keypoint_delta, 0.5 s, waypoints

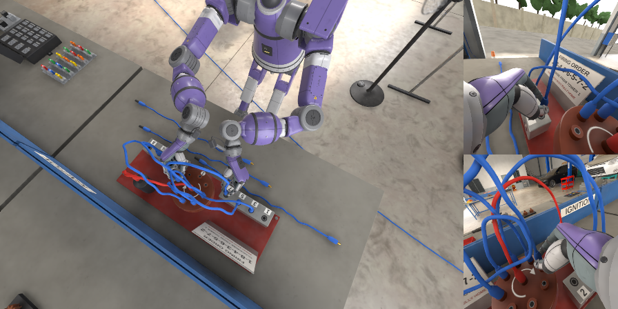R -200 709 213, 13 71 -69, -98 -1 -19, 2, tips 15 35 124, 16 60 125, 7 45 63, -10 43 55. L -27 760 174, -42 74 -53, -75 5 66, 4, tips 17 -33 124, 17 -58 125, 6 -45 63, -10 -43 56. Base. Camera 871, -1 92 39, 100 1 0

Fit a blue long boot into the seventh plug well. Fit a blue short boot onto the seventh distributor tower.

R500512500496500501505500502t503523491i504477490m500500500r500499501 L500512500504501497497501503t502475490i503525488m500501501r500501500 B500500500
